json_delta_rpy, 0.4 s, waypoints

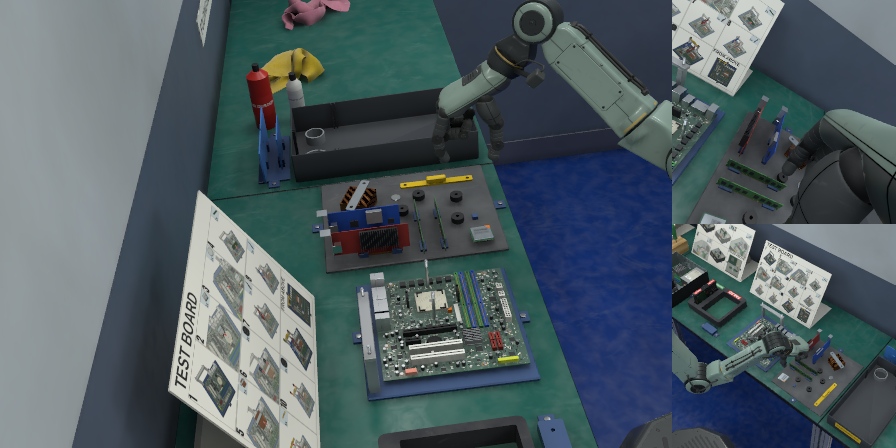R 560 -177 169, -1 5 -100, 100 6 -1, 45, tips 20 10 149, 20 96 150, 8 52 90, -14 48 80. Base. Camera 490 1070 991, 20 -77 -61, -98 -16 -12

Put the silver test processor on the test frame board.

{"arm": {"position": {"x": -15.9, "y": 14.2, "z": -81.7}, "rotation": {"roll": 6.8, "pitch": 0.2, "yaw": 8.5}, "grip": 0.27, "thumb": {"thumb_x": 0.0, "thumb_y": 6.1, "thumb_z": 0.0}, "index": {"index_x": 0.0, "index_y": -3.5, "index_z": -0.2}, "middle": {"middle_x": -1.0, "middle_y": 0.0, "middle_z": 0.0}, "ring": {"ring_x": 0.0, "ring_y": 0.0, "ring_z": 1.0}}, "base": {"forward": 0.1, "left": 0.0, "turn_left": 0.0}}
